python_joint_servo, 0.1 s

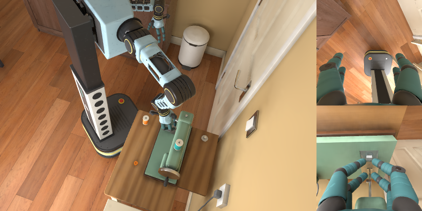R joints -3 97 -82 126 -11 -47 61, 152 -458 83, 24 -30 -92, 79 62 0, 11, tips 19 -14 131, 19 14 131, -19 12 130, -19 -12 130. L joints 23 21 -40 94 31 -97 129, 437 136 120, 0 0 -100, 0 -100 0, 112, tips 19 66 131, 19 -66 131, -19 -66 131, -19 66 131. Torso joints 791. Base. Camera -312 -855 1308, 33 38 -86, 83 -54 8
right.servo_j([-0.045, 1.701, -1.430, 2.200, -0.199, -0.821, 1.067])
right.gripper.move(0.011)
right.move_thumb(0.019, -0.014, 0.131)
right.move_index(0.019, 0.014, 0.131)
right.move_middle(-0.019, 0.012, 0.130)
right.move_ring(-0.019, -0.012, 0.130)
left.servo_j([0.395, 0.371, -0.706, 1.633, 0.534, -1.701, 2.254])
left.gripper.move(0.112)
left.move_thumb(0.019, 0.066, 0.131)
left.move_index(0.019, -0.066, 0.131)
left.move_middle(-0.019, -0.066, 0.131)
left.move_ring(-0.019, 0.066, 0.131)
torso.move(0.791)
base.move(0.000, 0.000, 0.000)

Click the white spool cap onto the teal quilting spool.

right.servo_j([-0.047, 1.736, -1.440, 2.291, -0.191, -0.896, 1.101])
right.gripper.move(0.026)
right.move_thumb(0.019, -0.021, 0.131)
right.move_index(0.019, 0.021, 0.130)
right.move_middle(-0.019, 0.020, 0.130)
right.move_ring(-0.019, -0.021, 0.131)
